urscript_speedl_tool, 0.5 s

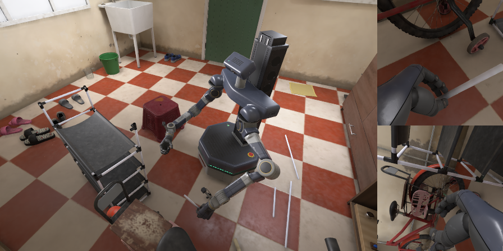R -126 986 844, 45 -22 -86, -78 38 -50, 32, tips 16 23 125, 24 71 126, 6 70 125, -10 40 66, -22 39 59. L 86 1209 532, -19 85 48, 57 -30 76, 7, tips 15 -34 125, 25 -55 126, 6 -57 126, -10 -43 55, -22 -42 50. Base. Camera 1392, 1 67 74, 100 -1 0

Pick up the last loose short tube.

speedl(in_tool([-0.087, 0.046, 0.075, -0.06, 0.11, 0.21]), a=5) # right
rq_move(170) # right
set_thumb([0.000, 0.000, 0.000]) # right
set_index([0.000, 0.000, 0.000]) # right
set_middle([0.000, 0.000, 0.000]) # right
set_ring([0.000, 0.000, 0.000]) # right
set_little([0.000, 0.000, 0.000]) # right
speedl(in_tool([0.210, 0.094, 0.002, -0.45, 0.54, -0.01]), a=5) # left
rq_move(255) # left
set_thumb([0.000, 0.000, 0.000]) # left
set_index([0.000, 0.000, 0.000]) # left
set_middle([0.000, 0.000, 0.000]) # left
set_ring([0.000, 0.000, 0.000]) # left
set_little([0.000, 0.000, 0.000]) # left
set_base([0.000, 0.000, 0.000])
